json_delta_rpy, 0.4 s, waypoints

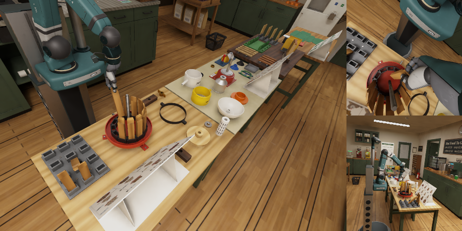R 421 67 1049, 59 -10 -80, -78 14 -60, 3, tips 20 59 114, 23 76 101, 5 77 107. Base. Camera 989 -294 1585, -38 59 -71, 75 65 13

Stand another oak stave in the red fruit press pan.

{"arm": {"position": {"x": -2.8, "y": 14.5, "z": -25.9}, "rotation": {"roll": 0.0, "pitch": 0.0, "yaw": 11.3}, "grip": 0.00, "thumb": {"thumb_x": 3.2, "thumb_y": 12.9, "thumb_z": -9.9}, "index": {"index_x": -0.2, "index_y": -4.0, "index_z": 0.0}, "middle": {"middle_x": 0.0, "middle_y": -2.0, "middle_z": -0.2}}}
